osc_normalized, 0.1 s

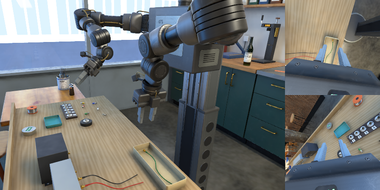R 503 -239 202, 75 10 -66, -30 -83 -46, 40. L 372 202 160, 0 -21 -98, -100 5 -1, 37. Base. Camera 758 802 512, -49 -80 -34, -86 52 2

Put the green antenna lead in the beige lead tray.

[0.000, 0.000, 0.000, 0.000, 0.000, 0.000, 0.27, 0.000, 0.005, 0.101, 0.000, 0.000, 0.000, 0.17, 0.000, 0.000, 0.000]
